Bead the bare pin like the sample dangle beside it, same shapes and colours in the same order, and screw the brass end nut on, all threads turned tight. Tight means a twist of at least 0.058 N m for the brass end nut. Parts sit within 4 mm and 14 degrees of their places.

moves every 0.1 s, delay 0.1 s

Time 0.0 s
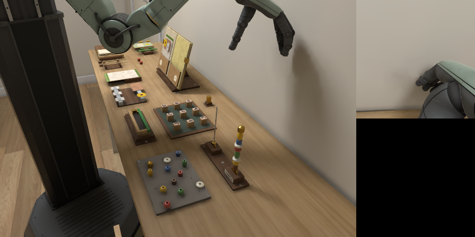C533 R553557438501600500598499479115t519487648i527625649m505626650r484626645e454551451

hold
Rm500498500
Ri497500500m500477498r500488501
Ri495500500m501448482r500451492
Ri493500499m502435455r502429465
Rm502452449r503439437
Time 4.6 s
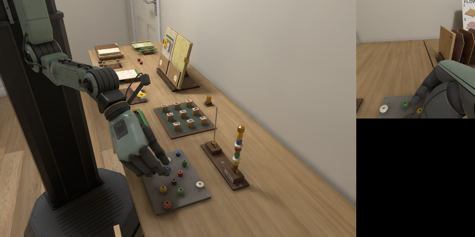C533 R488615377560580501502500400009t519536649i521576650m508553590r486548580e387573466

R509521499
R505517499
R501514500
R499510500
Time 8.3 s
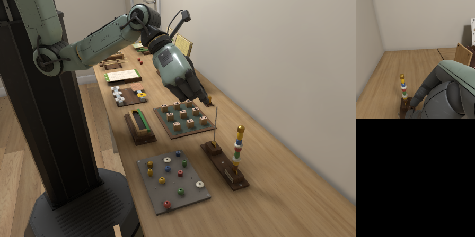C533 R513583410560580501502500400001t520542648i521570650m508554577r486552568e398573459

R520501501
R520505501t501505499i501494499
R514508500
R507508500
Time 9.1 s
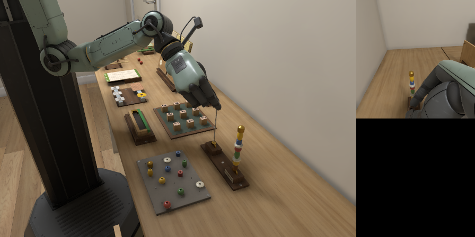C533 R522588410560580501502500400001t520542649i522570651m508554578r486551570e404572458

R500526500
R500533500
R500537500t501506498i501494497
R499540500
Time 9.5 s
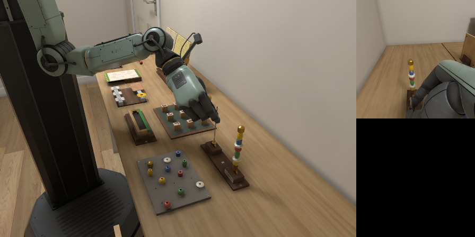C533 R522600410560580501502500400001t520542649i522570651m508554578r486551570e401573459

R499539500t501508498i501493498r500500499
R500532500t501509498i501492498m500500499r500501499
R500523501t501510497i501490497m500500498r500501498
R499512501t501510497i502488496
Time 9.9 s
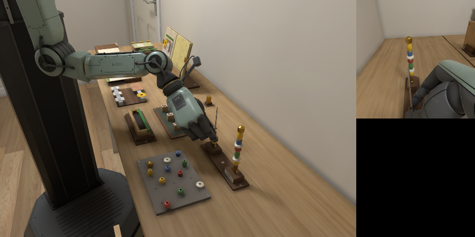C533 R522616410560580501502500400000t520543648i522570650m508554578r486551569e399573459

Rt500506498i501492498
R500500500t501505499i501495499
Rm500500501r500500501
Rt501504499i501496499
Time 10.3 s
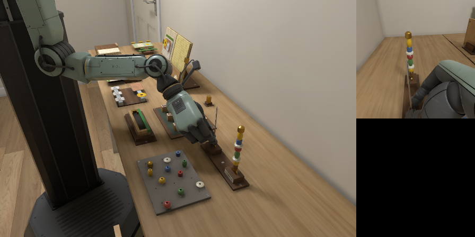C533 R522618411560580501502500400001t520542649i522570651m508554576r486551568e399573459

Rt500501499i500498499
Rt499500500i499500500m500500499r500500499
Rt500499500i500501500m500500499r500500499
Ri500501500
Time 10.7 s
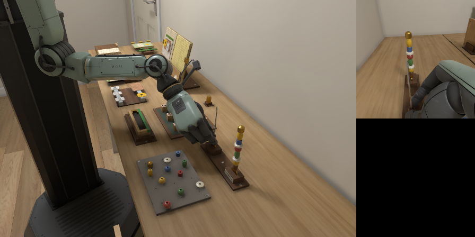C533 R522618411560580501502500400002t520541649i521571651m508554577r486552568e399573459

Rt500499500i500501500
Rt500497500i499503500
Rt500493500i499507500m500499503r500499503
Rt500494500m500498505r500497507
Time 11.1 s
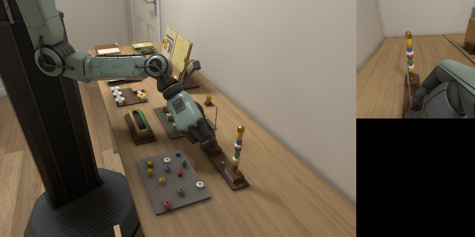C533 R522618411560580501502500400005t520539649i521573651m508554576r486551568e399573459

Rm500499509r500497508
Rt500499500r500498508
Rm500501505r500500505
Rm500500503r500500503
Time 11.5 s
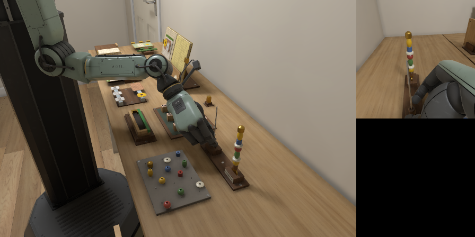C533 R522618411560580501502500400012t520534649i521579651m508552585r486548577e399573459

Rm500500503r500500502
R498499500
R487494499m499500502
R475491497
R465491489m500500501
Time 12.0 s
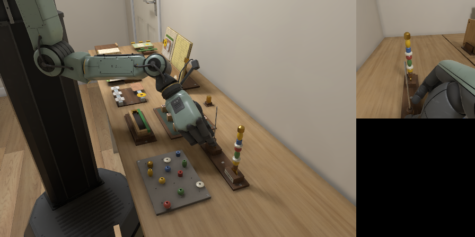C533 R520616410560580501502500400012t520534649i521579651m508552588r486548580e397573460

R459492480500501501500
R458495471
R460498466500501502500
R460499464500501502500
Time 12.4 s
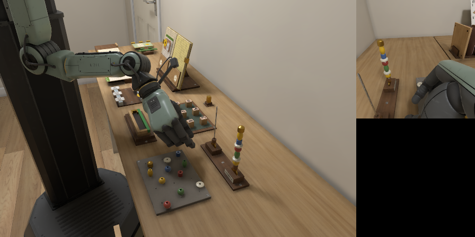C533 R502613402559581501502500400012t520534649i521579651m508552589r486548580e385573464

R460499465500501502500
R460499465499502502500
R462499466499502502500
R470499472
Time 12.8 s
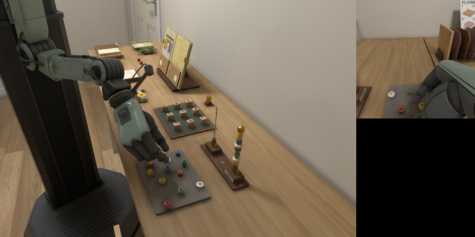C533 R485613387557582501500501400012t520534649i521579651m508552589r486548580e381572470

R478500480499501502500
R489500490
hold
R500500500500501500500
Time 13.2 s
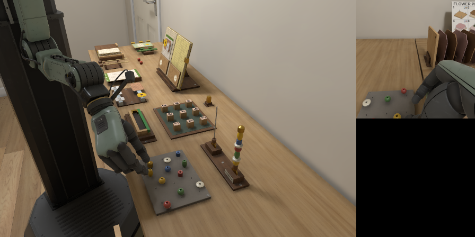C533 R474612378555583500500500400012t520534649i521579651m508552589r486548580e382572472

hold
R501501500
R508506500
R516511500
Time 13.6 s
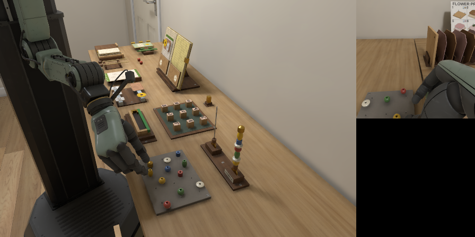C533 R475613378555583499499500400012t520534649i521579651m508552589r486548580e382572472

R519514500
R518516500
R513516500
R508515500
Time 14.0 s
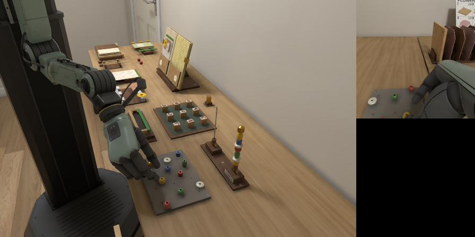C533 R482619378555583499499500400012t520534649i521579651m508552589r486548580e385573468

R504514500
R502510500
R500505500
R500502500
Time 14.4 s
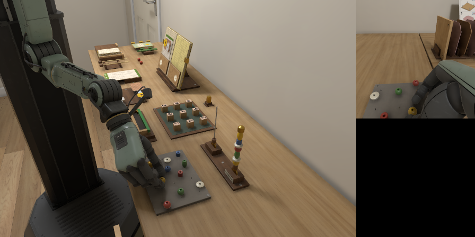C533 R484625378555583499499500400012t520534649i521579651m508552589r486548580e386573466

hold
hold
R499500500t500504500i501494500
R499500499t500505500i501493500
Rt500505500i501493500
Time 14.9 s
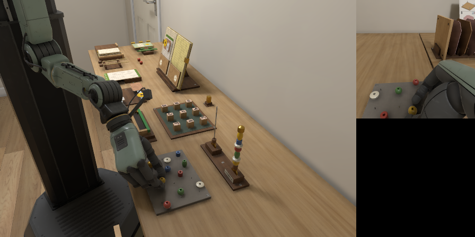C533 R484625378555583499499500400011t520535649i521578651m508552589r486548580e386573466

R500500500t499505500i500493500
Rt499505500i500493500
Rt500502499i501496499
Rt500506498i501493497m500500499r500500498
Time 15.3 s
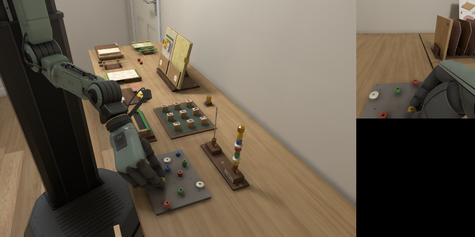C533 R484625377555583499499500400003t520539649i521571652m508552589r486548580e386573466

Rt501510496i502489495m500500496r500500496
Ri501490496
R500499500t502511497i502490497m500500496r500500496
R500495500m500500496r500500497
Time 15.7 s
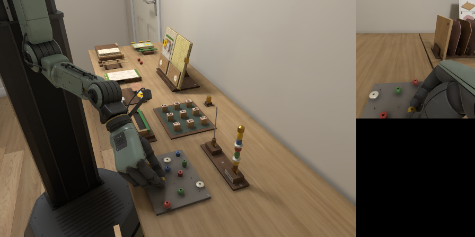C533 R484625377555583499499500400002t519540648i522569650m508552586r486548576e386573466

R500489500t502511497m500500496r500500497
R500483500i501489496m500500496r500501497
R501478502m500500496r500501497
R507472510500499500500t502511497i501488496m500500496r500501497
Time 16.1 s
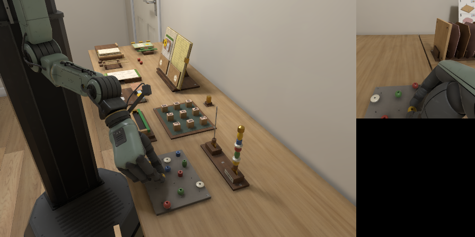C533 R484621377555583499499500400001t519540648i522569650m508553582r486548573e386573466

R514468520r500501497
R520469528t503512497i502488496m500501497
R522472532500499500500t503513497i502487496r500501498
R523473534m500501498r500502499
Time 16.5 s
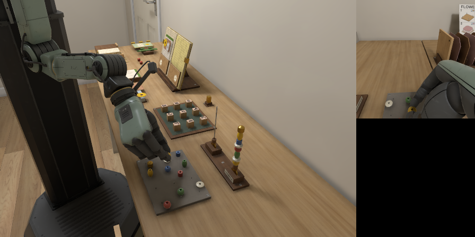C533 R489607385555583499499500400001t519540648i522569650m508553577r486550569e385573466

R524473534501498500500r500502499
R524473534
R525473532
R527473527
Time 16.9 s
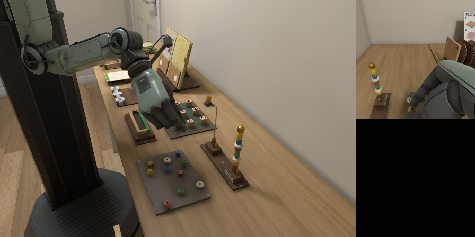C533 R499595400555583500501500400002t519541649i521569651m508554576r486552568e387573463

R528475522
R525480513
R519486505
R511493502
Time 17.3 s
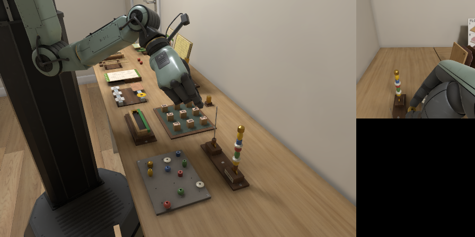C533 R511585410555583500501500400002t519541649i521569651m508554576r486552568e398573459

R503497500500499500500
hold
hold
R512501500
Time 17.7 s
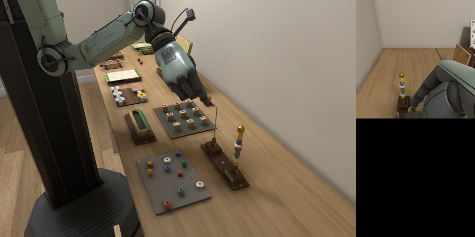C533 R514583410555584501502500400002t519541649i521569651m508554576r486552568e402573458

R523502499
R521505499
R513509499
R505509500
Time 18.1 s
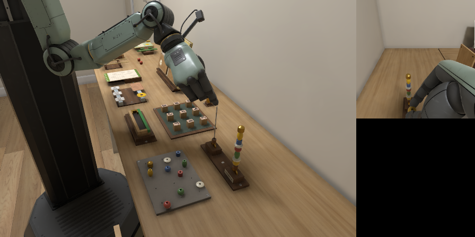C533 R521584410555584501502500400002t519541649i521569651m508554576r486552568e407572457

R500507500t504513496
R499510500
R500516500
R500528500
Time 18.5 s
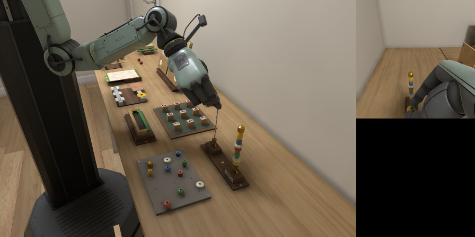C533 R522587410555583501502500400001t521541649i521569651m508554576r486552568e408572457

R500536500
R499541501
R499541501
R500536500
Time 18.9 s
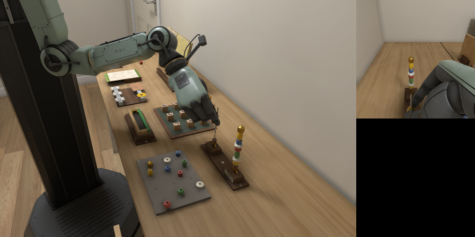C533 R522602410555584501502500400001t521541649i521569651m508554576r486552568e404572458

R500527500t501512496
R500514500
R500504500
hold
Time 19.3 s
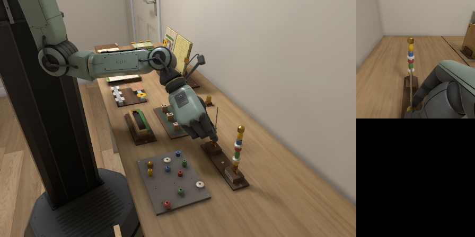C533 R522614410555584501502500400001t521541648i521569651m508554576r486552568e402573458

hold
hold
Rt501506499i501497499m500500501
Rt499488503i498519503m500499503r500499502
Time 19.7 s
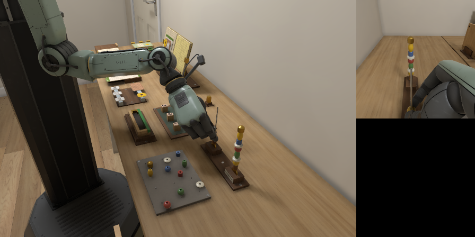C533 R522614410555584501502500400001t521541648i521569651m508554576r486552568e402573458

Rt499467503i498533502m500499505r500498505
Rt498459501i498542500m500497509r500497508
Rt500458496i500537496m499499510r500499506
Ri500526495m499500508r500499507
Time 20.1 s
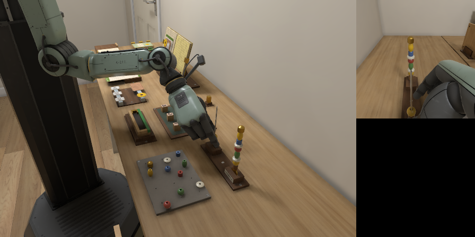C533 R522614410555584501502500400043t520514652i519599653m508552581r486550572e402573458

Rt500487498m500501505r500499505
Rt500494499m500501502
hold
hold
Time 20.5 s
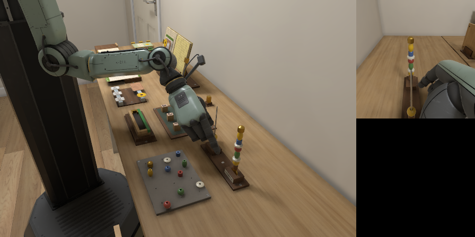C533 R522614410555584501502500400081t519488648i520625648m508552589r486548579e402573458

R492497500t500505501i500493502
R484494500t500509501i500489502
R480492499t500512501i500487501
R481492497500499500500t500511500i500488500
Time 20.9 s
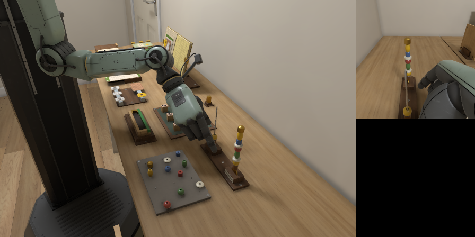C533 R519613410555584501502500400075t520492648i520619650m508553590r486548580e399573459

R484496489500497502500t500511500i500490500
R489499481500495504500t500511500i500490498
R493502477500494505500t500510498i500489492
R496503475499494506500t500510492i501489487
